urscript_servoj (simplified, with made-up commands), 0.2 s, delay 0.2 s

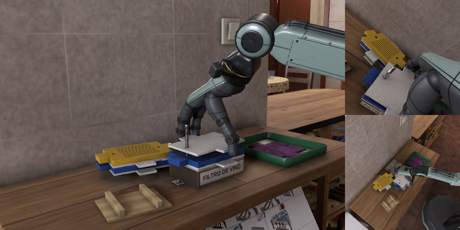R joints -50 8 98 -17 -73 28, 462 395 73, 0 0 -100, 93 38 0, 115, tips 20 -24 140, 28 139 142, 6 138 143, -17 131 143. Torso joints 749. Camera -241 657 286, 95 -25 -19, -26 -96 -3
servoj([-0.8776, 0.1350, 1.7133, -0.3031, -1.2753, 0.4905])
rq_move(0)
set_thumb([0.020, -0.024, 0.140])
set_index([0.028, 0.139, 0.142])
set_middle([0.006, 0.138, 0.143])
set_ring([-0.017, 0.131, 0.143])
set_torso([0.749])

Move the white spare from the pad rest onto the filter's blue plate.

servoj([-0.8776, 0.1295, 1.6756, -0.3076, -1.2331, 0.5054])
rq_move(1)
set_thumb([0.018, -0.019, 0.142])
set_index([0.027, 0.129, 0.146])
set_middle([0.006, 0.132, 0.144])
